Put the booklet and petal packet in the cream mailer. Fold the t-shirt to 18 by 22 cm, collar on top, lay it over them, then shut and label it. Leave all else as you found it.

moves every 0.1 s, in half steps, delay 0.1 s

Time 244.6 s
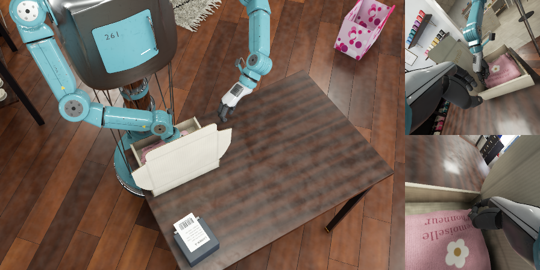C559 R478819421491600504591510460000t533578594i529610621m506541564e392743427 L516785446486598485567521571026t515474625i521433625m504433625e540720535

R481500491499520498500
R480500487499520498500
R480500489498522499500
R483502490498522499500
R483508492499522498500
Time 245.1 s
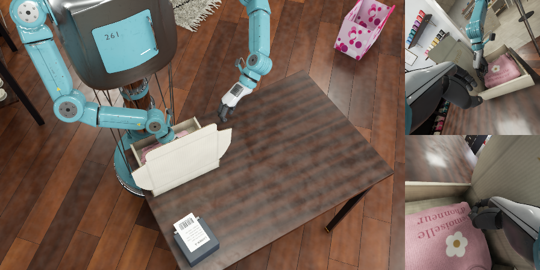C559 R473819418494600504582508443000t533578594i529610621m506541564e387746429 L516785446486598485567521571026t515474625i521433625m504433625e540720535

R487518491500520500500
R490530492500518500500
R492534494
R495532497498504501500
R496524499
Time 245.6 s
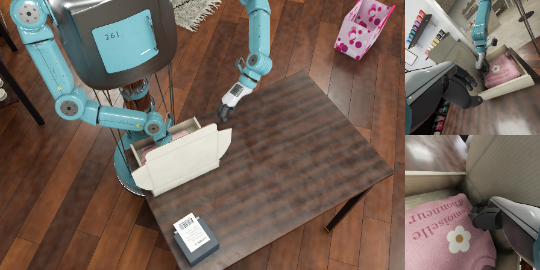C559 R470825416495600505573507432000t533578594i529610621m506541564e386748434 L516785446486598485567521571026t515474625i521433625m504433625e541720535

R498516499500500500500
Re503496495
hold
hold
hold
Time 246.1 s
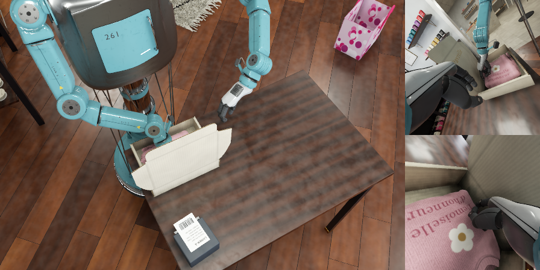C559 R470828416494600505572507431000t533578594i529610621m506541564e388748434 L516785446486598485567521571026t515474625i521433625m504433625e541720535

R498500499
R497502497
R492502492
R487502489
R482502488
R480502489
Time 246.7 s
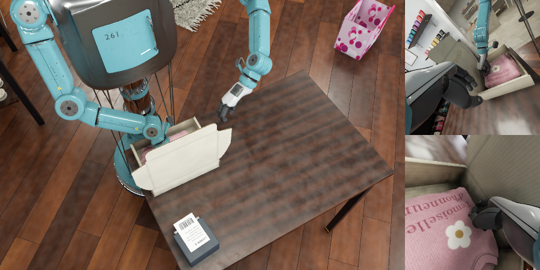C559 R468828414494600505572507431000t533578594i529610621m506541564e386748433 L516785446486598485567521571026t515474625i521433625m504433625e540720535

R478500489
R478500487
R478500487
R478500487
R476500490
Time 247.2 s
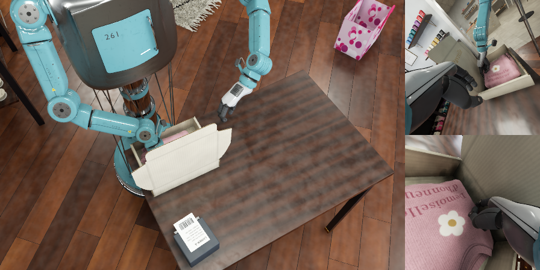C559 R462828411494600505572507431000t533578594i529610621m506541564e381748431 L516785446486598485567521571026t515474625i521433625m504433625e540720535

R476500490499500498500
R478500496
R479500499
R481502507
R484502511
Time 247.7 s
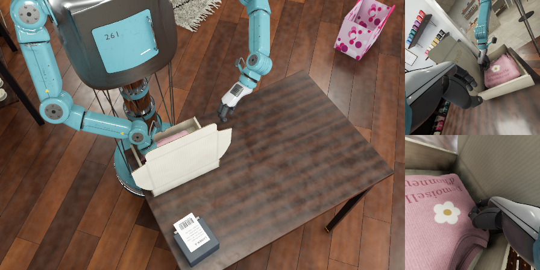C559 R456828410495600504573506431000t533578594i529610621m506541564e375748430 L516785446486598485567521571026t515474625i521433625m504433625e540720535

R490500509
R493498506
R501496496
R507486488
R506462490e496486476
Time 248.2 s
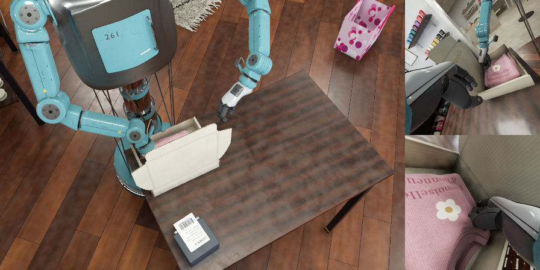C559 R455828410495600504573506431000t533578594i529610621m506541564e372749431 L516785446486598485567521571026t515474625i521433625m504433625e540720535

R500440494501498502500
R497436497503488503500
R494444500504478507500
R491454505505472509500
R488458508505470511500
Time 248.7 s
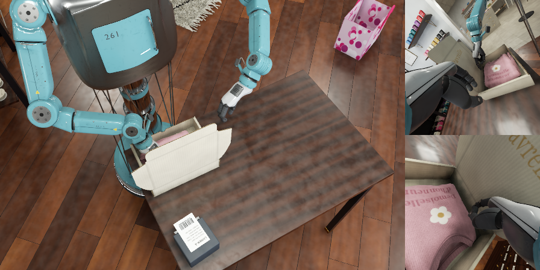C559 R454814409491600505579510440000t533578594i529610621m506541564e368744423 L516785446486598485567521571026t515474625i521433625m504433625e540720535

R484462511507468511500
R481464513507468511500
R478470516505468511500
R477476521505468511500
R475484521505470511500
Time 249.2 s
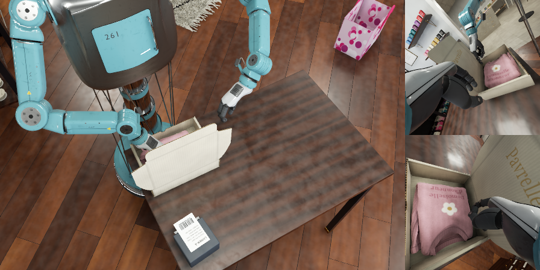C559 R449804413480598505592520466000t533578594i529610621m506541564e365736415 L516785446486598485567521571026t515474625i521433625m504433625e540720535

R477488521506472509500
R479496516504480507500
R487498512504488505500
hold
hold
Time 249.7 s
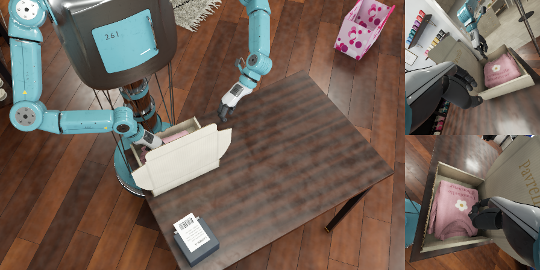C559 R443802417473596505595527484000t533578594i529610621m506541564e363733412 L516785446486598485567521571026t515474625i521433625m504433625e540720535

R500500500500500500500
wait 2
R500500500500498500500 L498500499
R499502502501494502500 L493502496501502502500
R500502506503490503500 L485506490499504502500
R501500512503486503500 L479508485497506503500t500499500e495512483
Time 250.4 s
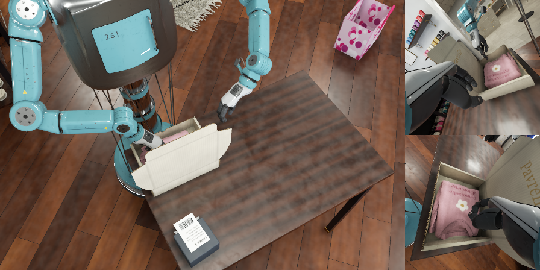C559 R443802418473596504595528486000t533578594i529610621m506541564e363732411 L516785445486598485567521571026t515474625i521433625m504433625e540721535

R503498518505482503500 L469510479495506505500e494516477
R504500522505476505500 L464514475496508507500i500501500m500501500
R507500525506474507500 L459518470494510508500
R511500526506472507500 L454520469494510508500t500499500
R516500527508472506500e538492494 L452524469493510506500i500501500m500501500
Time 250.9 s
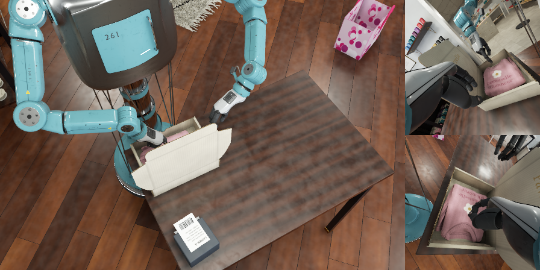C559 R444802422468595503595532505000t533578594i529610621m506541564e367732410 L507789439479596482571527565024t515473625i521434625m504434625e537726528

R516500529508472508500 L454524469493512506500t500499500
R521500530506474507500 L457526470494512508500i500501500m500501500
R521502530506474507500 L457526470492510508500t500499500
R525502531508472506500 L455528471492510508500i500501500m500501500
R528506534507472504500 L457528470494510508500t500498500i500502500m500502500
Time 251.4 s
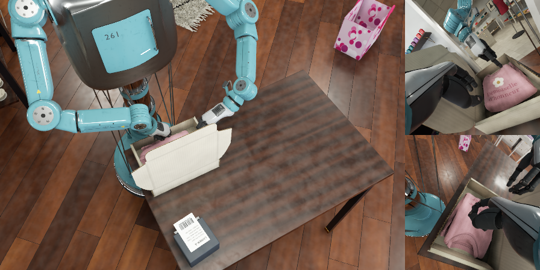C559 R448802430462592499588537530000t533578594i529610621m506541564e378731410 L495795431471593479575536556022t515472625i521435625m504435625e530735519

R537516538509472502500 L456528468497506505500t500495499i500503500
R542528538509474502500 L454530469498504501500t500498500i500502500m500502500
R539540535509476502500 L452532468t500495499i500503499m500502499
R529548529506480500500 L451534466t501491498i500506498m500504499
R515556519504488499500 L454536469t500498500i500502500m500501500
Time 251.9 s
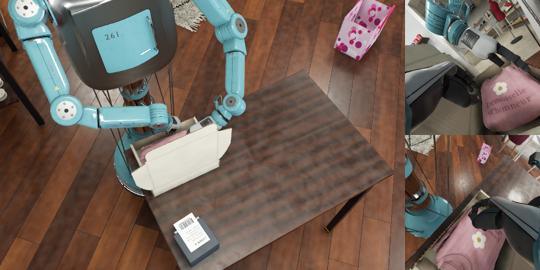C559 R457808439459591497576536554000t533578594i529610621m506541564e393733417 L483803423466591478576541550016t515468624i521438625m504437625e520742508

R505562511 L460538474t501494498i500504499m500502499
R499558504 L472542481t500504501i500497501m500499501
R498544501498500501500 L482546488t500496499i500502500m500502500
R498530499 L492548494t499504502i500498501m500500501
R498518501 L495548497t500498500i500502500m500501500
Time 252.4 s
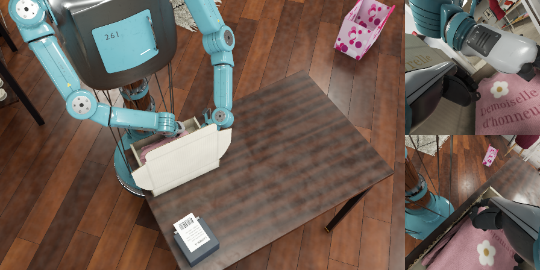C559 R459822442459591496573535558000t533578594i529610621m506541564e400738425 L474814417466591478576541550009t516464623i521440625m504439625e508745498

R499508498 L498542499t500504501i500499500
L498534499
R500500500 L500524500
L500516500
hold
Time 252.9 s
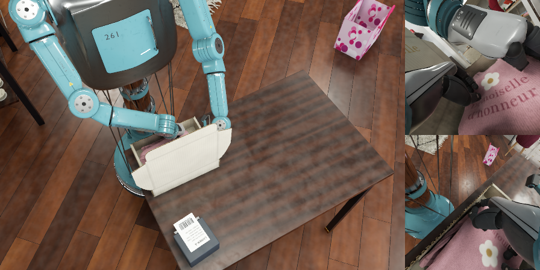C559 R459825442459591496573535558000t533578594i529610621m506541564e400739427 L473824416466591478576541550010t515465624i521440625m504440625e500745489

Lt499503501
Lt499505501
hold
Lt499506502
Lt499507502
hold
Lt499508502
hold
L501502504t499509502
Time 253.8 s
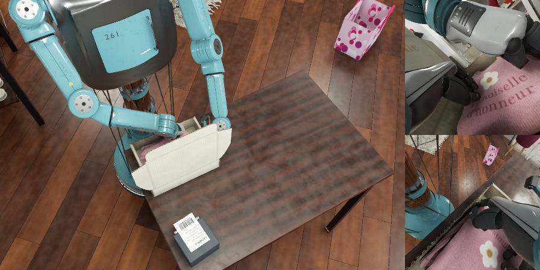C559 R459825442459591496573535558000t533578594i529610621m506541564e400739427 L473824416466591478576541550009t515464624i521440625m504440625e499744488

hold
hold
Lt500508501
hold
L503504503t500508501
Lt500508502
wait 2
R498500499
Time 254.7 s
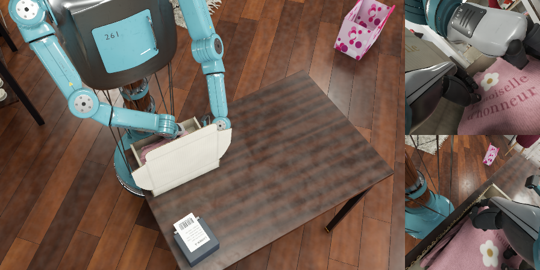C559 R459825442459591496573535558000t533578594i529610621m506541564e400739427 L473824416466591478576541550012t515467625i521440625m504440625e499745489

R493502496 Lt501507501
R488502493
R481502491
R476502488502500499500
R476502488
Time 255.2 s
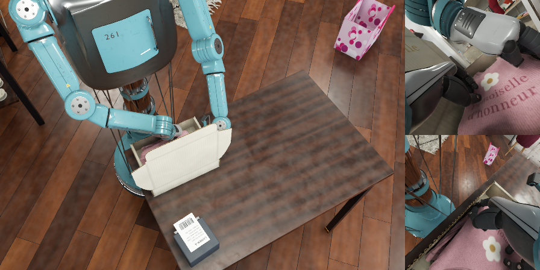C559 R456825440459591496573535558000t533578594i529610621m506541564e397739425 L473824416466591478576541550012t515467624i521440625m504440625e499745489

R475500486501500502500 Lt501506502
R475498486497500505500e483494484
R475498486495500505500e487492483
R475498486495498505500 Lt500506501
R480496487498498507500 Lt500506501
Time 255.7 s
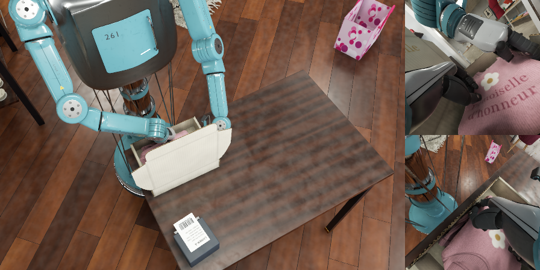C559 R449825437457590494572538558000t533578594i529610621m506541564e392738421 L473824416466591478576541550012t516467625i521440625m504440625e499745489

R483496484498498507500
R492498479
R500498477499500502500
R503498481499500502500
R503500487
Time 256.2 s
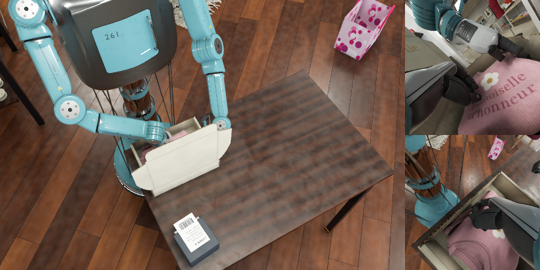C559 R446824432454588492570542558000t533578594i529610621m506541564e391737420 L473824416466591478576541550012t515467625i521440625m504440625e499745489

R501502496
R497500503
R491500511498500501500 Lt499506501
R485500512499500502500
R484500509499498502500
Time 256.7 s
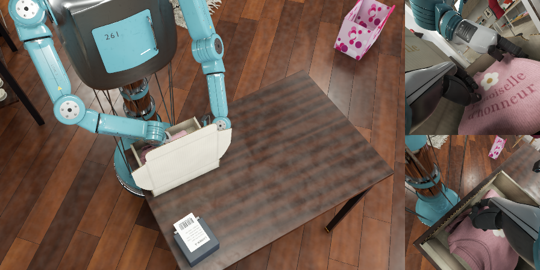C559 R445824432453588491570543558000t533578594i529610621m506541564e391737419 L473824416466591478576541550011t515467625i521440625m504440625e499745489

R484498502497498503500
R482498496497500505500
R481498491497500505500
R480498489497498505500
R481498491497498505500
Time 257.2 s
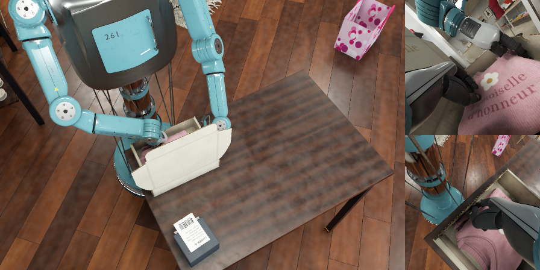C559 R440823432450586488567547557000t533578594i529610621m506541564e388737418 L473824416466591478576541550011t515467624i521440625m504440625e499745489

R487498489
R494500485499500502500
R501500479499500502500
R502500479
R504498484
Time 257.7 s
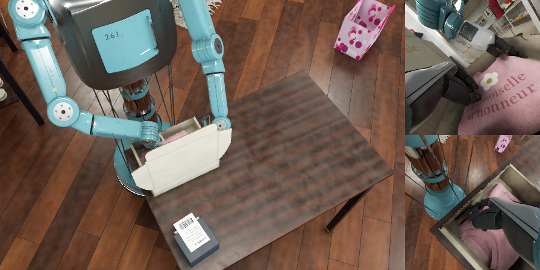C559 R438823428448584487566550557000t533578594i529610621m506541564e387736417 L473824416466591478576541550011t515467624i521440625m504440625e499745489

R504500491
hold
R499500502499500502500
R492500508 Lt501507500
R487500512
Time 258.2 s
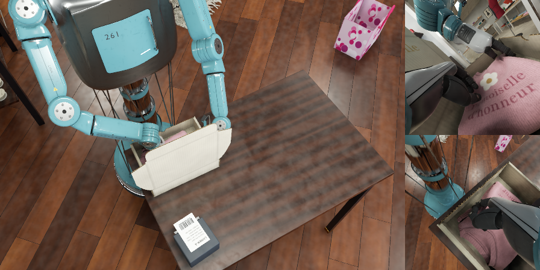C559 R438823427447584486565550557000t533578594i529610621m506541564e388735417 L473824416466591478576541550011t515467624i521440625m504440625e499745489

R484500511499500502500
R483498507499498502500
R481498499497498505500 Lt500506502
R479498493495498505500 Lt500505502
R483498492497500505500
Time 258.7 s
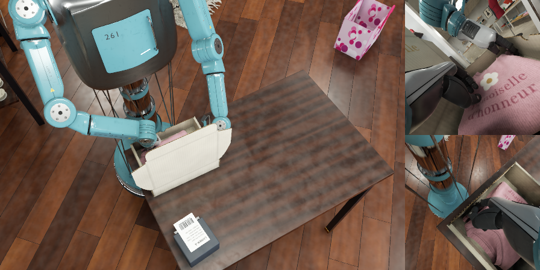C559 R433822428445582484563553556000t533578594i529610621m506541564e385735416 L473824416466591478576541550013t515468624i521440625m504440625e499745489

R485498492497500505500 Lt500505502
R490498486
R495498483499498502500
R502500479499500502500
R507500479499500502500
